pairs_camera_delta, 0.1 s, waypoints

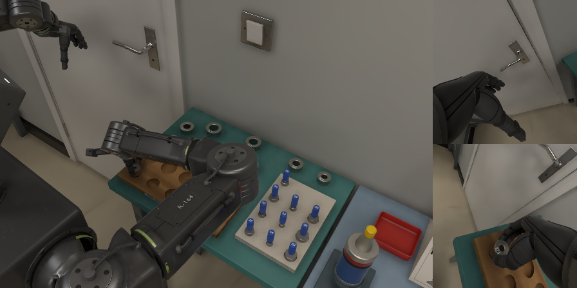R -222 61 1064, 2 76 65, 2 -65 76, 25, tips 13 18 104, 19 56 105, 5 56 105, -9 36 47, -18 35 43. L -372 -232 1028, 0 70 72, -25 69 -68, 81, tips 13 10 103, 18 -89 104, 3 -90 105, -11 -90 102, -24 -88 86. Base. Camera 846, 0 -69 -72

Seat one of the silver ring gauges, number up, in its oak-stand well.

R: position x=+0 y=-1 z=+2 rotation rx=+1.2 ry=-0.1 rz=+0.2 grip=-14 thumb thumb_x=+1 thumb_y=+14 thumb_z=-3 index index_x=-1 index_y=-6 index_z=-2 middle middle_x=+1 middle_y=-6 middle_z=-2 ring ring_x=+0 ring_y=+0 ring_z=+0 little little_x=+0 little_y=+0 little_z=+0 | L: position x=+0 y=+0 z=+0 rotation rx=+0.5 ry=+0.3 rz=+0.3 | base forward=+0 left=+0 turn_left=+0.0
